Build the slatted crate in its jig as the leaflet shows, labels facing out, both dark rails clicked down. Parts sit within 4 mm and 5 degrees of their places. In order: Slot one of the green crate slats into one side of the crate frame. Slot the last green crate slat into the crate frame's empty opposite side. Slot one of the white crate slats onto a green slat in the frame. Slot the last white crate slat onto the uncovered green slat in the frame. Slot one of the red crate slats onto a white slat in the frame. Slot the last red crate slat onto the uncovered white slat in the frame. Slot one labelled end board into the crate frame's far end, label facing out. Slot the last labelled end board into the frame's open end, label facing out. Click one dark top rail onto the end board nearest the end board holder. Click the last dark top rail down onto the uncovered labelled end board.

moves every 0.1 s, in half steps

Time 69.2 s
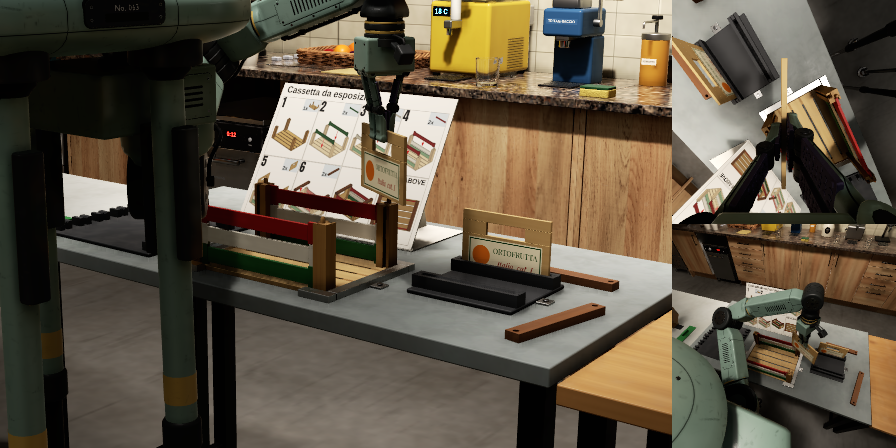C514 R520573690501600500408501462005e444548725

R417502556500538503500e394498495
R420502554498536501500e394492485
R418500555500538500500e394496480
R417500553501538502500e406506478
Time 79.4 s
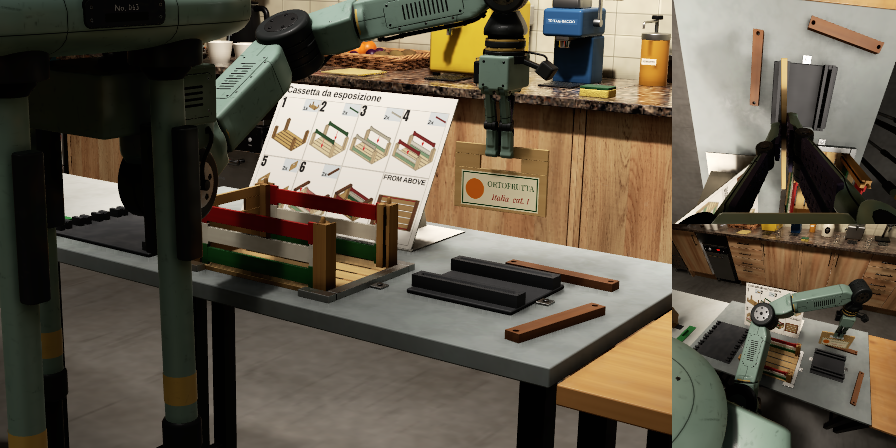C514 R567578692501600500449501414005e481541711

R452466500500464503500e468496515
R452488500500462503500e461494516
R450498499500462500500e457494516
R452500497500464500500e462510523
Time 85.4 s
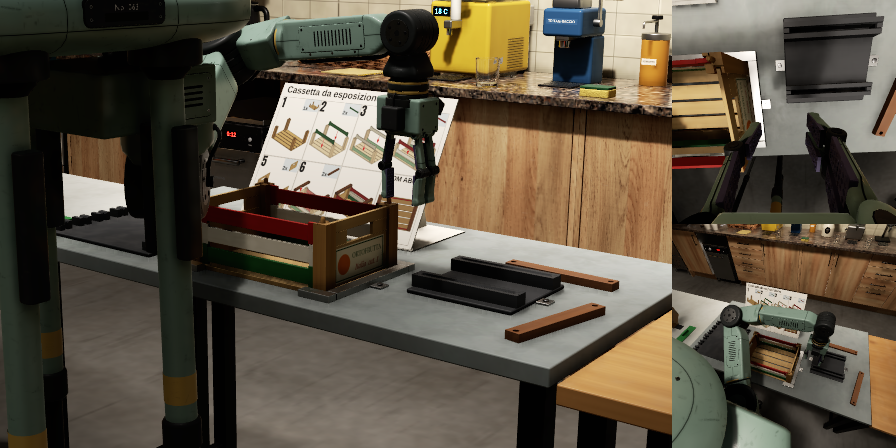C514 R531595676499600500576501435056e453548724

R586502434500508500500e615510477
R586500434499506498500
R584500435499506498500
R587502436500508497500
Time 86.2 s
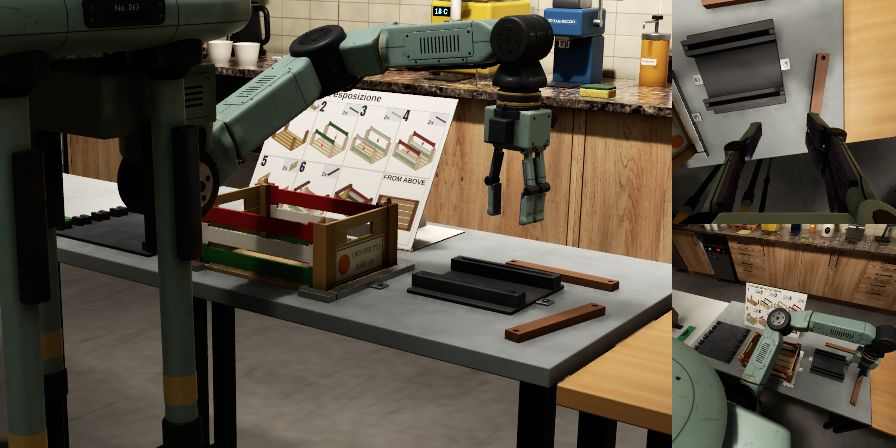C514 R566595649499600500569501427056e496547704

R579526442499506498500
R570550450500506497500
R550576463
R528592480500502497500e529550492
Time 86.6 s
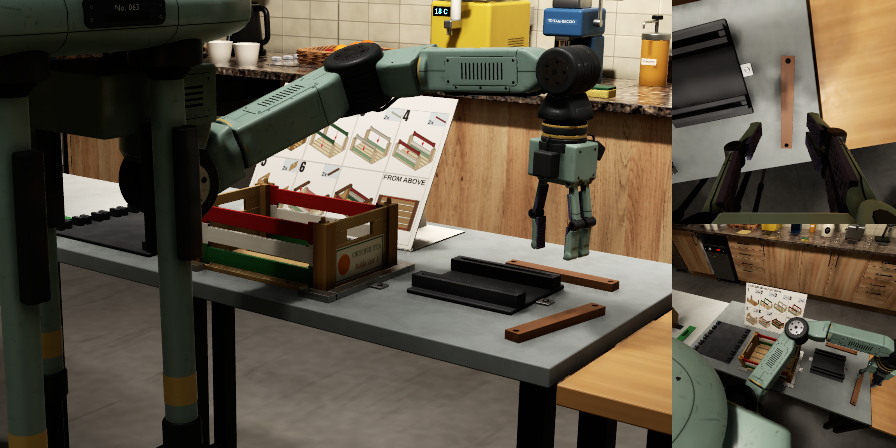C514 R582608637499600500565501424056e510553692

R512596493
R503582500
R500560503
R498538501
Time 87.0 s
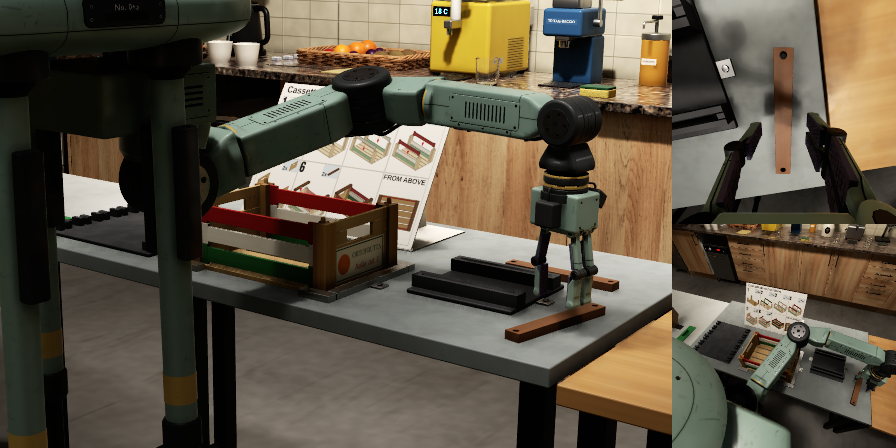C514 R583624637500600500565500424056e512562693

R500518500
hold
hold
hold
R498516501
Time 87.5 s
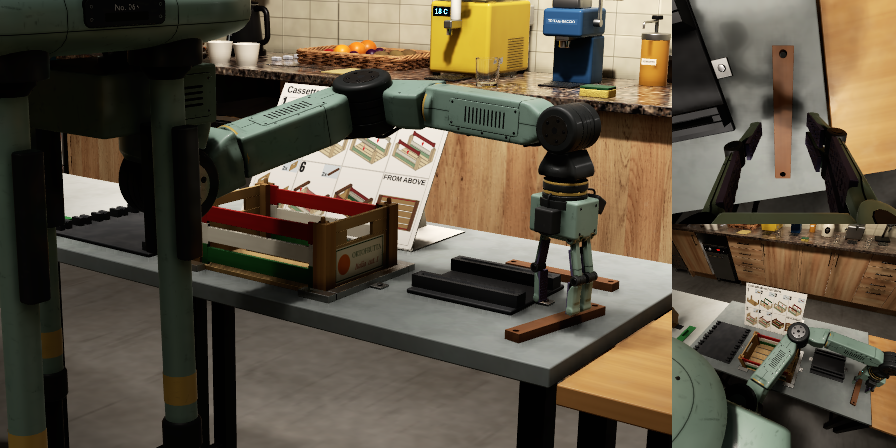C514 R583625637500600500565500424056e512563693

R498532501
R500534500
R500526500
R500514500
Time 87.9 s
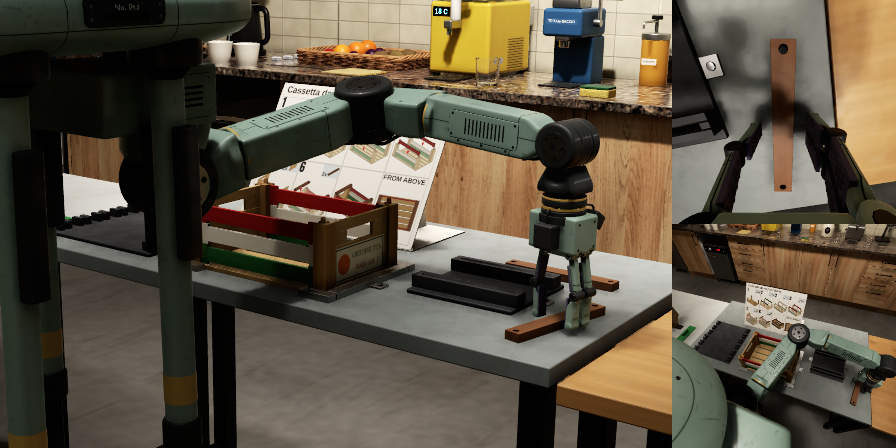C514 R582631637500600500565500424056e513566694

R500504500
hold
R500500500498500501460
R500500500498500501460
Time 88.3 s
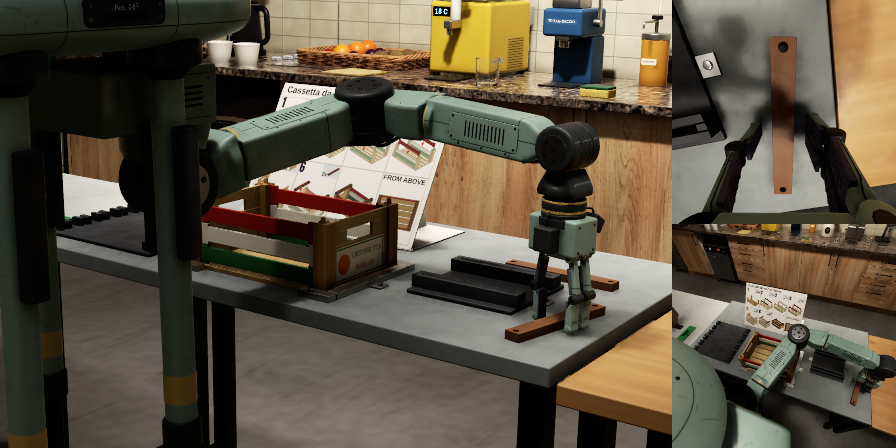C514 R582632637500600500565500424053e513566694

R500500500500500500460
R500500500500500500460
R500500500500500500460
R500500500500500500467
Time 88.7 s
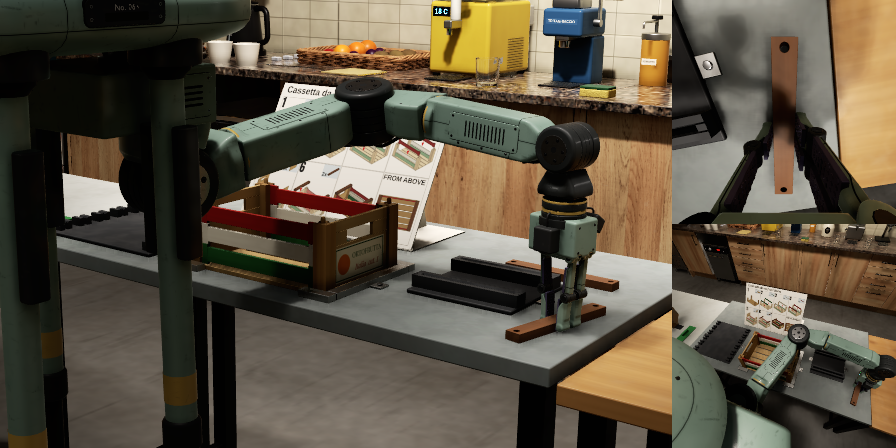C514 R582632637500600500565500424026e513567694

hold
hold
hold
hold
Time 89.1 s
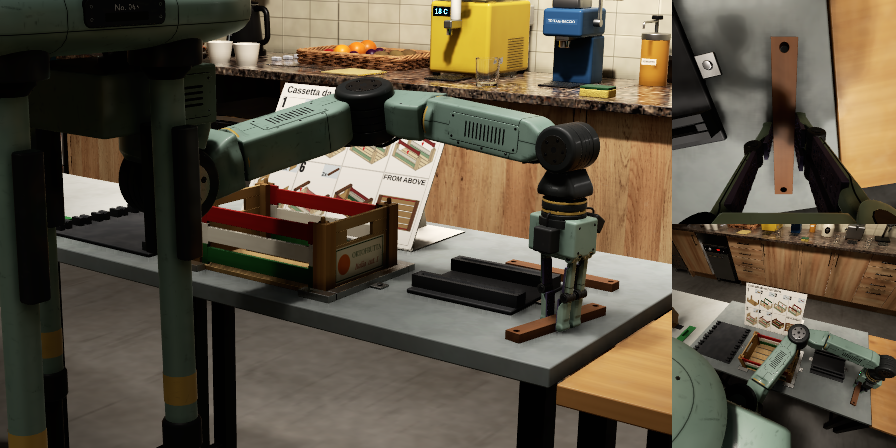C514 R582632637500600500565500424025e513567694

hold
hold
R500478500
R500452500
R498424501
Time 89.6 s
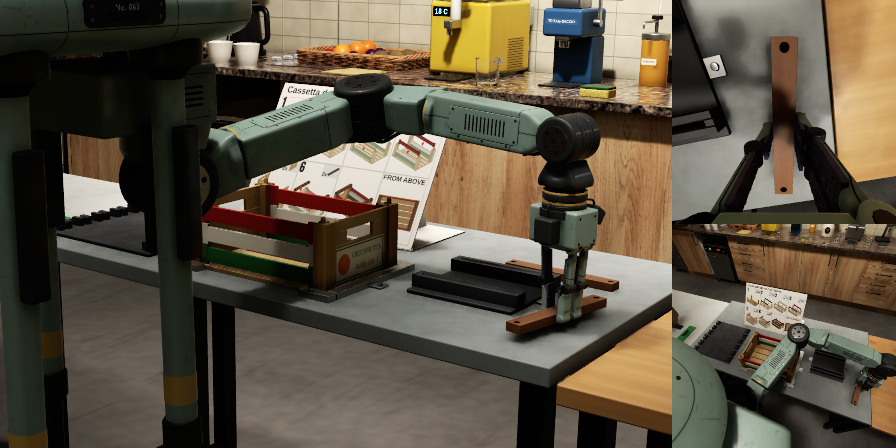C514 R582627637500600500565500424025e512564694

R497406502
R487400510
R474400518500498500500
R455414533500496500500
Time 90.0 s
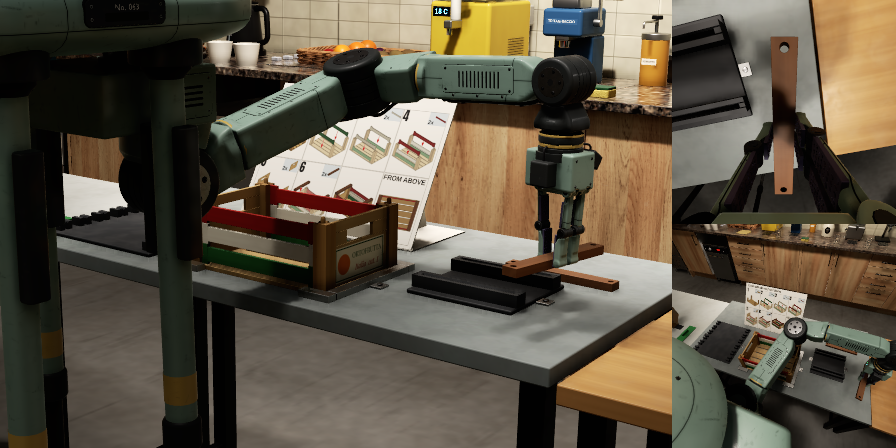C514 R580606639500600500566500425025e508554694

R439432546501494502500
R427458556501494502500
R417476563500494503500
R416492565500492503500e420498564
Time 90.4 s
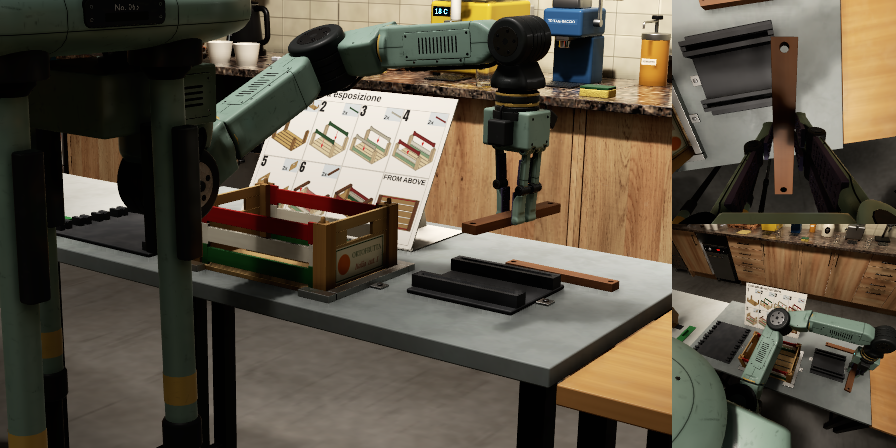C514 R564595651501600500569500427025e493547706

R414500566500492503500e416504562
R413502567500492503500e410504557
R413502564500492503500e406506552
R413502564498494501500e404512546
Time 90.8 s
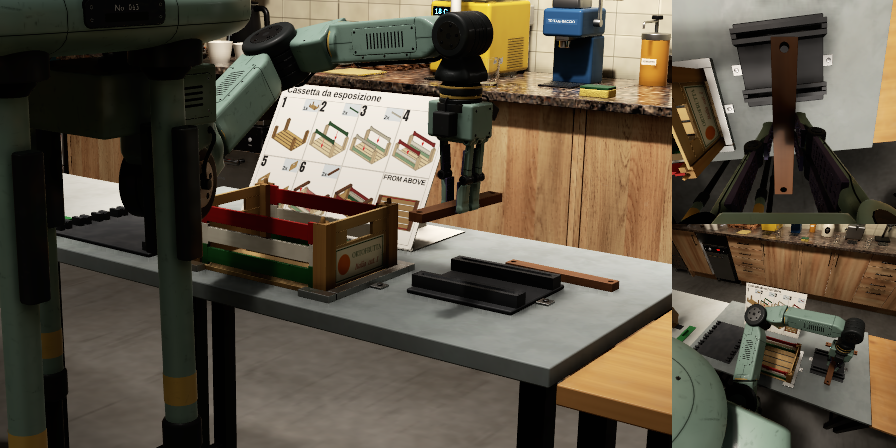C514 R545595665500600500573500432025e473548718

R414502566498494501500e402516540
R414502566500492503500
R416502565500492503500
R414502566501492502500
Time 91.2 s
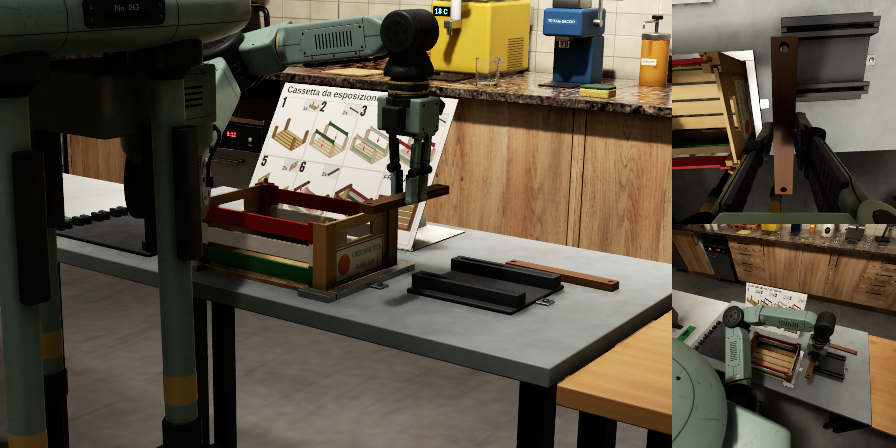C514 R529595677500600500576500435025e451551726

R416502565501494502500
R432506552500494503500
R450510537
R473516521e468522505
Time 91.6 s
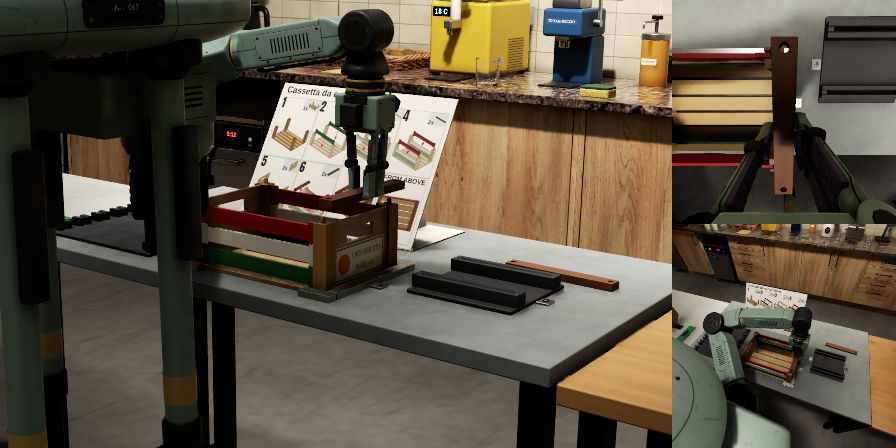C514 R511596690500600500579500439025e432555728

R487520510500498500500e488520504
R497514502
R500506500500500500500
hold
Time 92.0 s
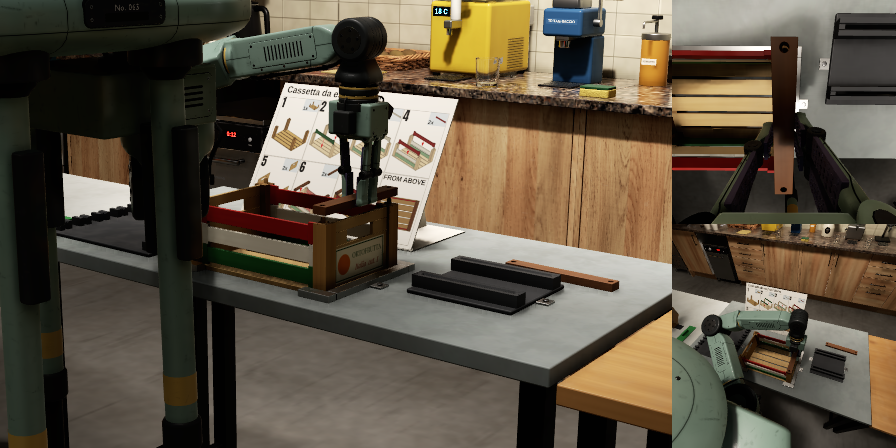C514 R510599692500600500580500440025e430558728

hold
hold
R500506500
R500514500
R500518500
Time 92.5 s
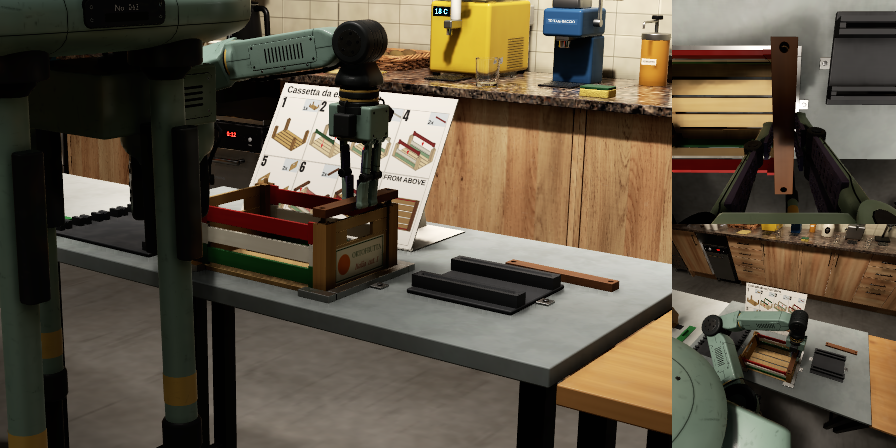C514 R510600692500600500580500439025e430559729

R500516500
R500510500
hold
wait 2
R500510500
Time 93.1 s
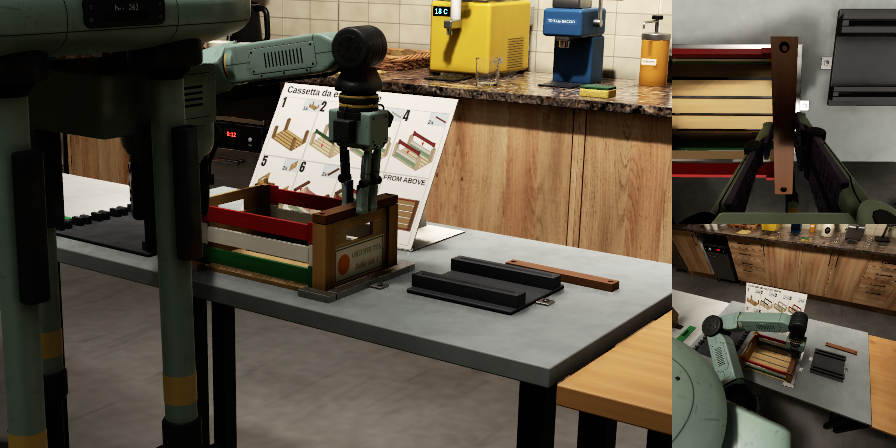C514 R510602692500600500580500440025e430560729

R500516500
R501518502
R501518502
hold
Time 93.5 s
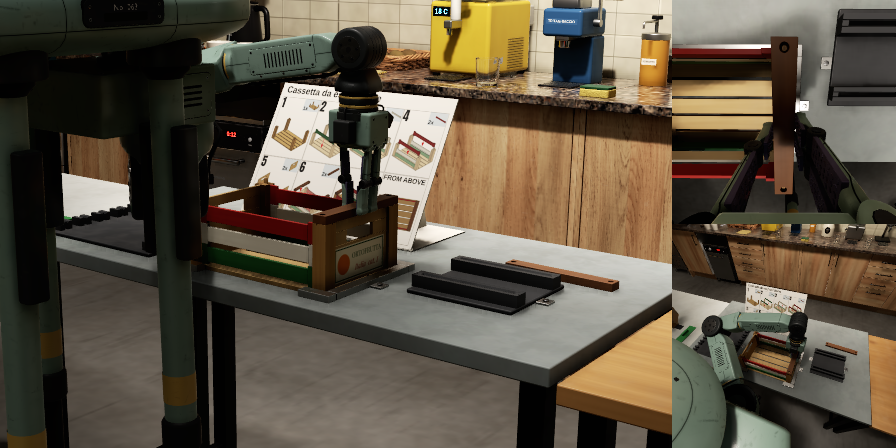C514 R510602692500600500580500440025e430560729

R500518500
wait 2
R500510500
R500504500
R500498500
R500492500
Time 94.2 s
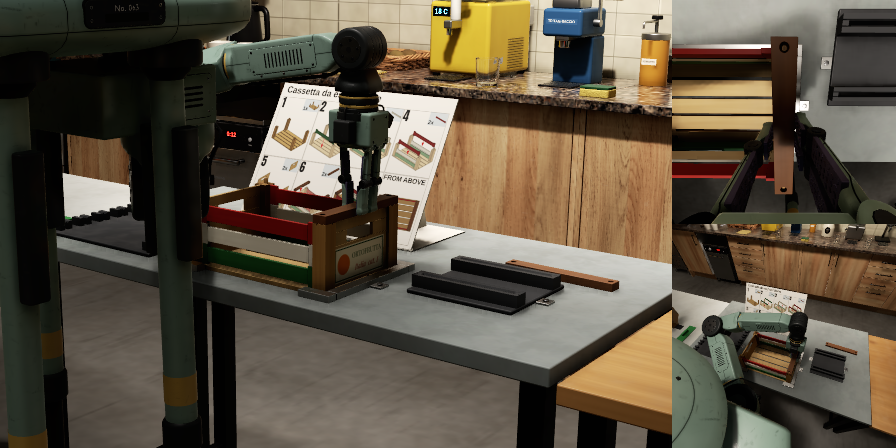C514 R510602692500600500580500440025e430560729

hold
R500494500
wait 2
R500500500
R500504500501500502511
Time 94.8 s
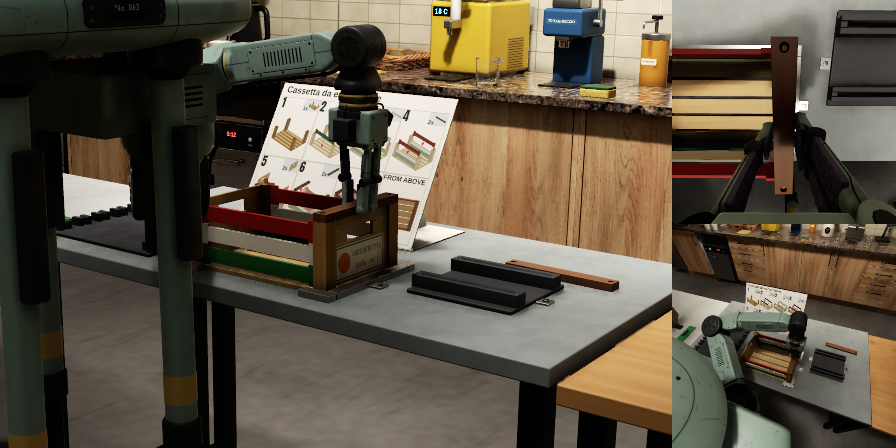C514 R510602692500600499580499440025e429559729

hold
hold
hold
hold
hold
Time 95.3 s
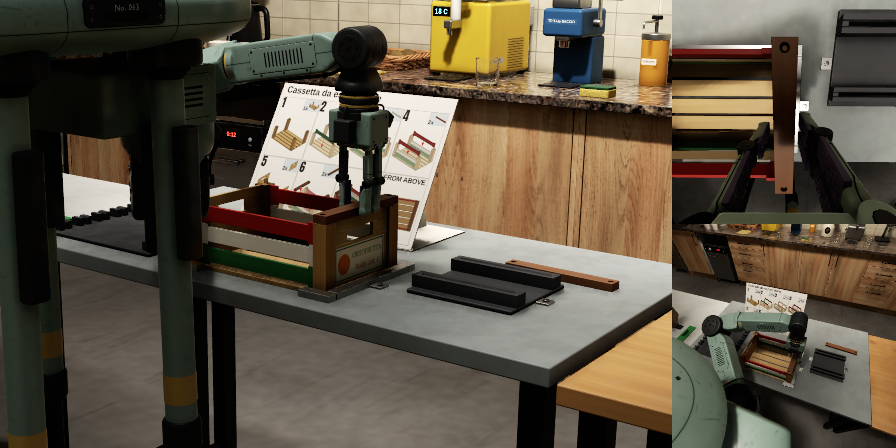C514 R510602692500600500580500440036e430559729

R502480499
R508460501500496500500
R530464502500484500500
R552480504500474500520
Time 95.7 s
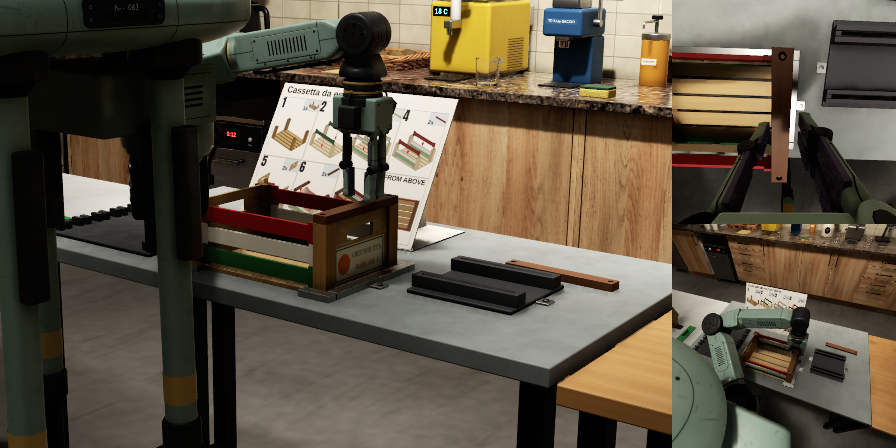C514 R511597692500600500581500442036e432555728

R566494506502468499500
R569498506502464499500
R571500505500462500500
R571500505500464500500e559486491
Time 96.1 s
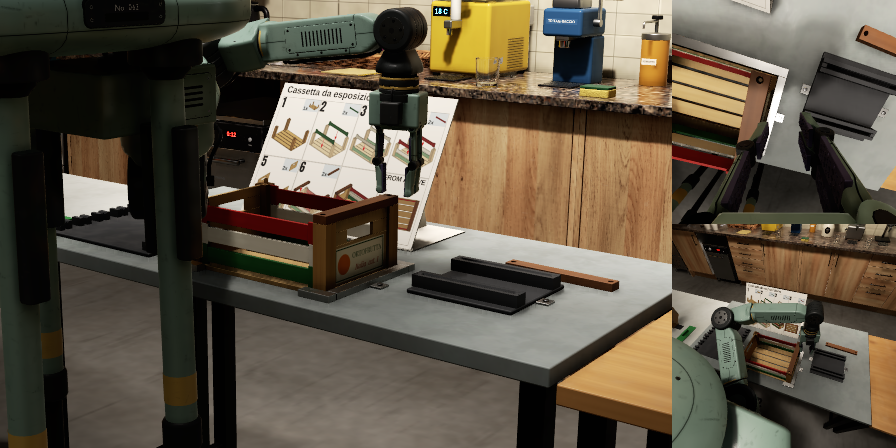C514 R528595693499600500595501467041e445549725

R571502505500464497500
R569502506500464497500
R570500508502464499500e566512493
R572500507502464499500e569520494
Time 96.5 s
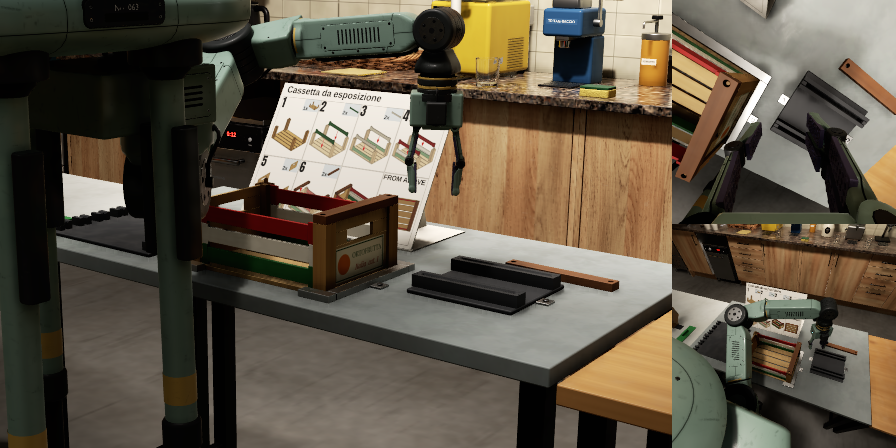C514 R543595694500600500600500494056e459548723

R571502505502464499500e564510487
R569500504502464499500e558496479
R571498505500464497500
R570500508500464497500
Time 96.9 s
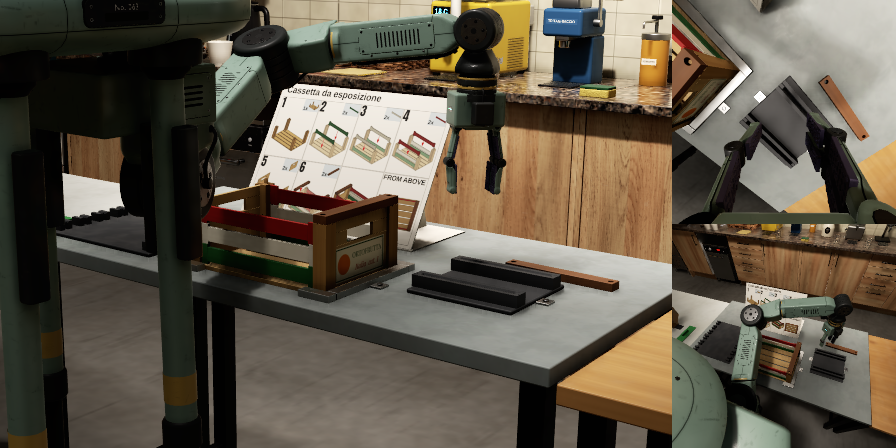C514 R559595696500600500598500522056e473549719

R572500507502464499500
R571500505502464499500
R571500505502464499500
R571500505500464497500
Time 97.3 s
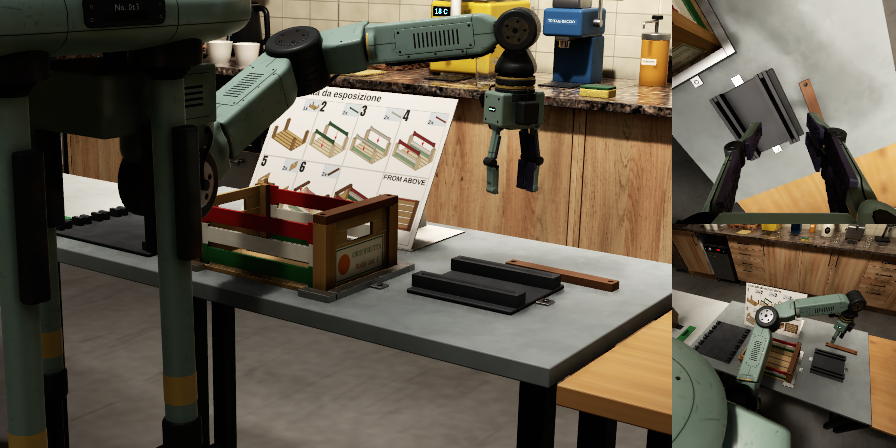C514 R572595697499600500589501545056e487549712

R571502505500466497500
R569508506502466499500
R566530506500466500500
R562556504500468500500
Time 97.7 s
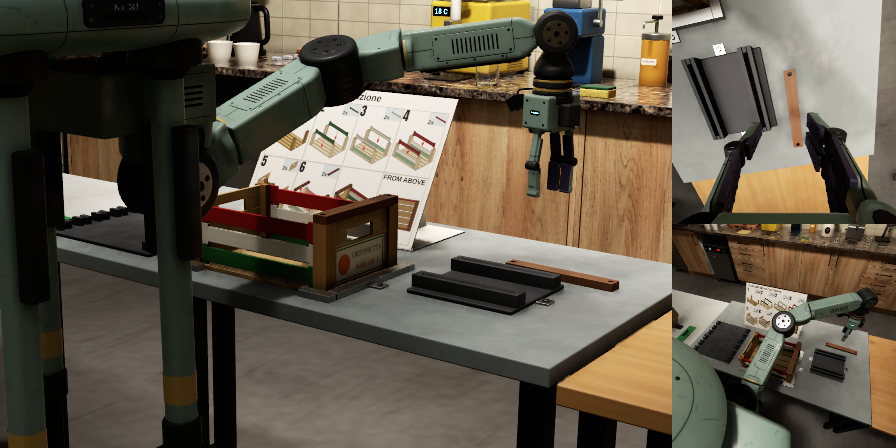C514 R589598698499600500572501569056e501552702

R542582505502478499500
R522596503500490497500
R508594501500496497500
R501580502
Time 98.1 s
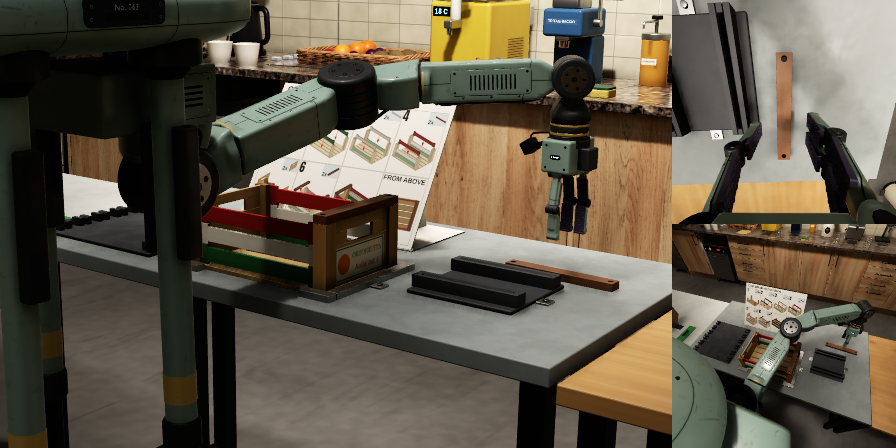C514 R596617699500600500564500577056e506562701

R498554501
R500530500
R500516500
hold
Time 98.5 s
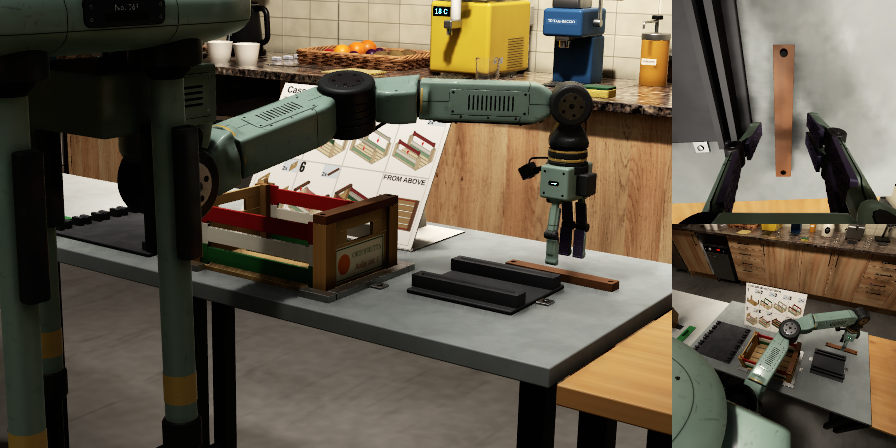C514 R596625699500600500564500577056e505565703

hold
hold
R499516498
R499532498
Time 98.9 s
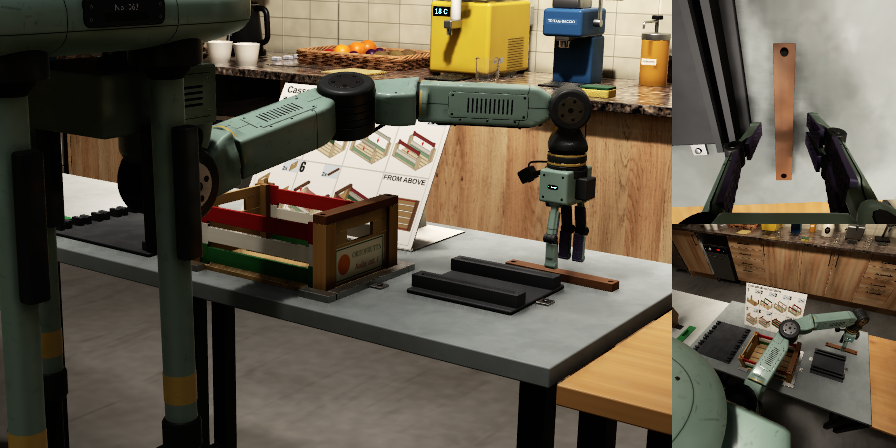C514 R595626698500600500564500577056e505566703

R500534500
R499526498
R499514498
hold
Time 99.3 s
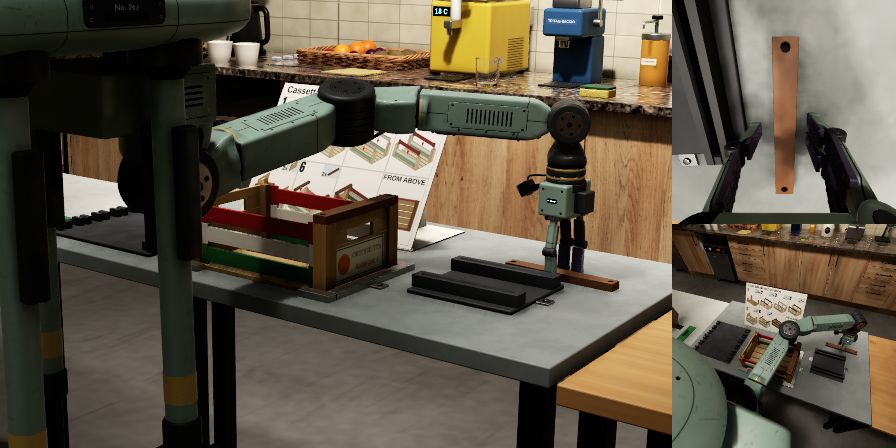C514 R595632698500600500564500577056e505568704

hold
R500500500500500500460
R500500500500500500460
R500500500500500500460
R500498500500500500460
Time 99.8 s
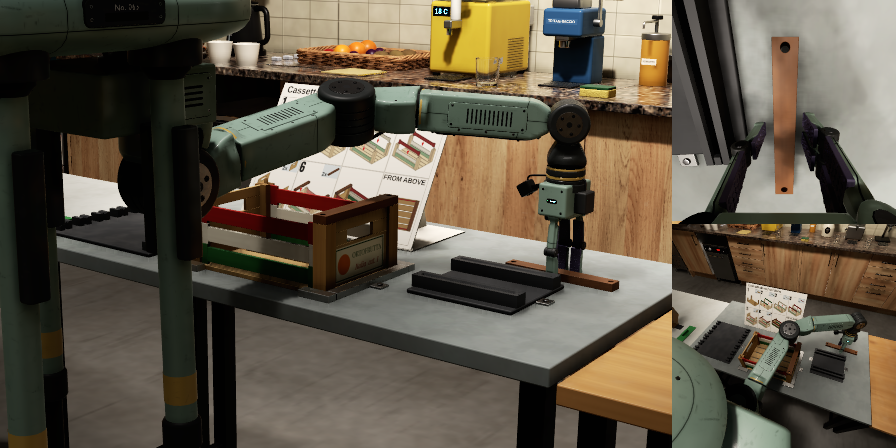C514 R595632698500600500564500577042e505568704

R500498500500500500460
R502500499500500500467
hold
hold
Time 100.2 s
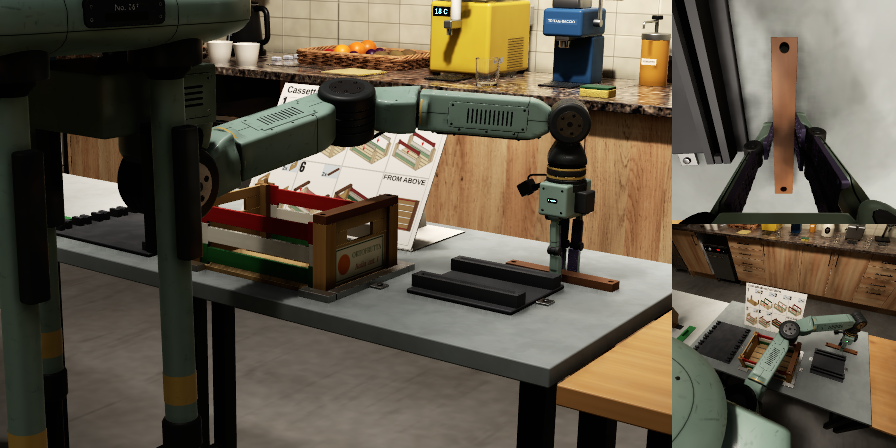C514 R595632698500600500564500577025e505568704

hold
hold
hold
hold
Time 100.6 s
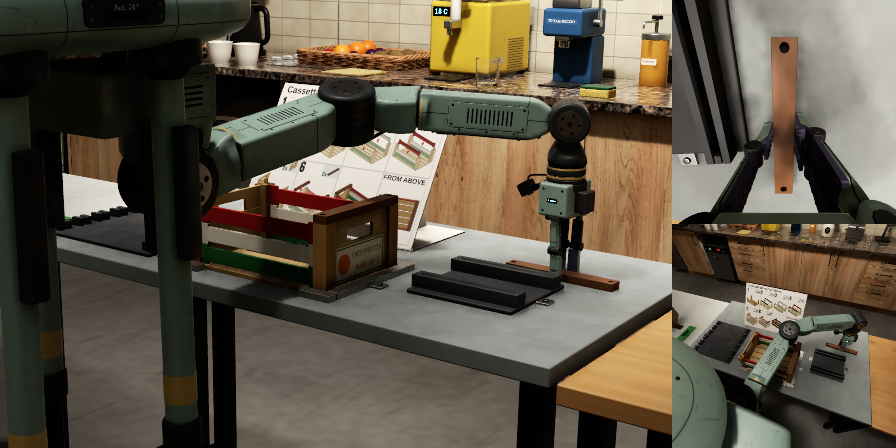C514 R595632698500600500564500577025e505568704

R500478500
R500450500
R497420500
R494406502500502500500
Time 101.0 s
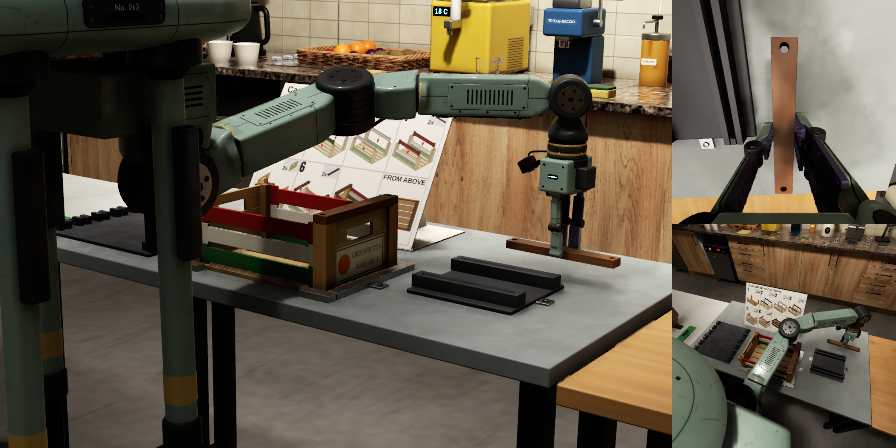C514 R595622698500600500564500577025e505564703

R482396507500506500500
R465400507501512502500
R440414515501518502500
R421436520498524501500
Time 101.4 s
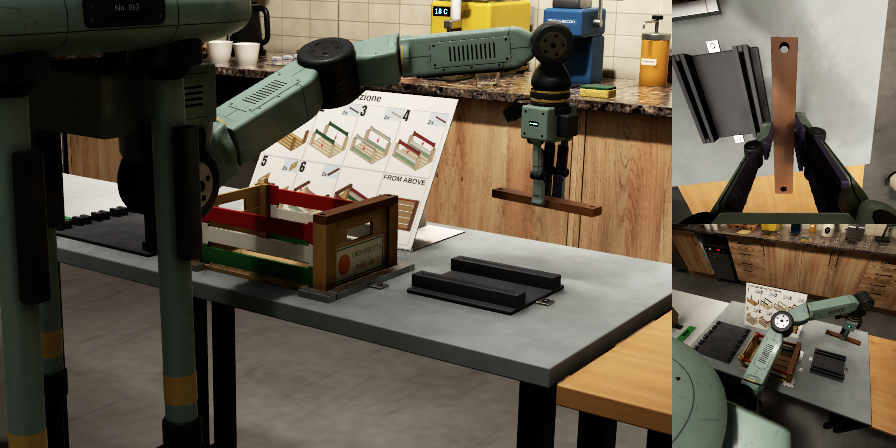C514 R585599701501600501572499569025e498552705

R405460525498530501500
R396480527498532501500
R393494526498532501500e398496555
R393500526500534503500
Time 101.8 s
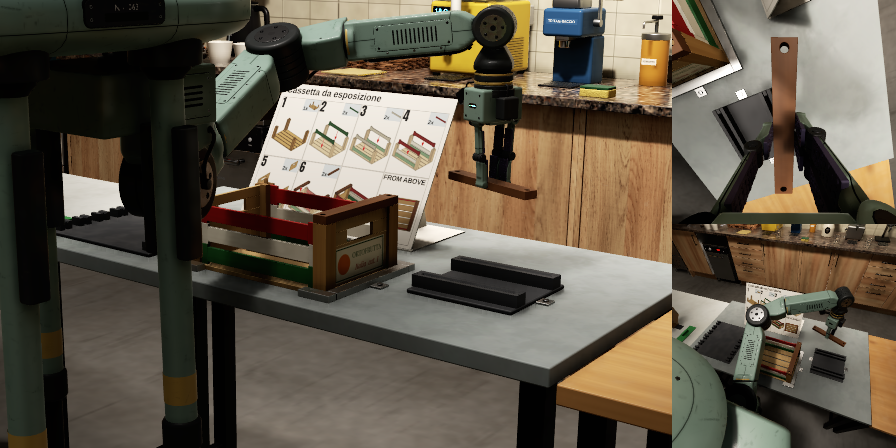C514 R563595706501600501587498550025e476547717

R392502528500534503500
R393502526497534502500
R393502526497534502500
R390502529500534503500
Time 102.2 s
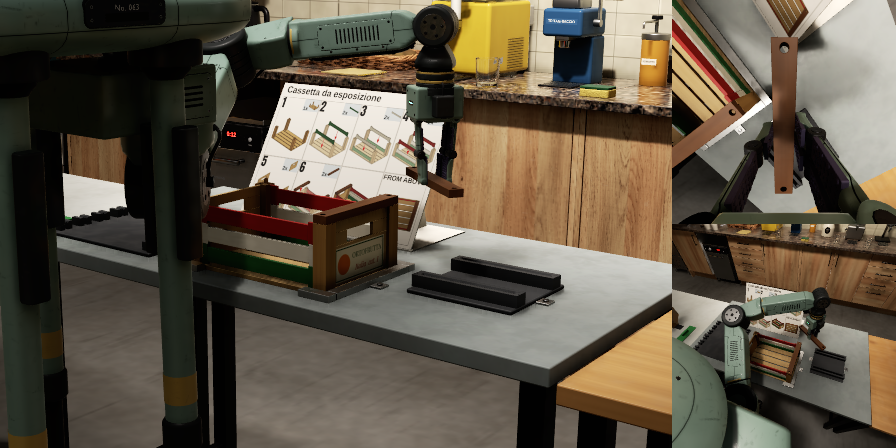C514 R542595711501600500596499529025e453548724

R389502527500534503500e396520517
R392502525498534501500e399528511
R392502528498534501500e396528504
R392502528500534503500e401530497
